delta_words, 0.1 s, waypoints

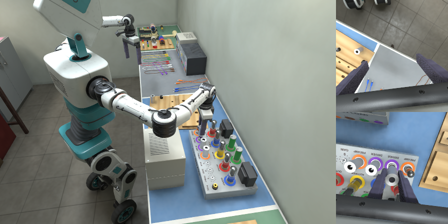R 169 783 776, 0 100 0, -11 0 99, 29. L -248 634 1326, 0 100 0, -69 0 72, 128. Base. Camera 916, -1 64 77, 100 1 0

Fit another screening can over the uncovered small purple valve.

R down 20 tipaway 0 close 29 L right 0 B500500500
